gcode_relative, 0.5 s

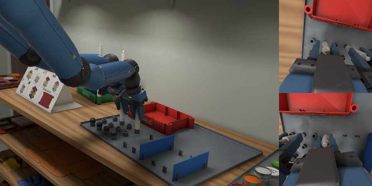R 695 -45 84, 34 5 -94, 12 -99 0, 26. L 705 65 84, 33 -3 -94, -8 -100 1, 38. Base. Camera -176 -911 527, 68 68 -27, 72 -70 6

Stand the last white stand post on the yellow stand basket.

T1 G91 G1 X0.3 Y0.1 Z3.2 A0.0 B0.0 C0.0 S0.0
T2 G91 G1 X0.1 Y0.0 Z3.3 A0.0 B0.0 C0.0 S0.4
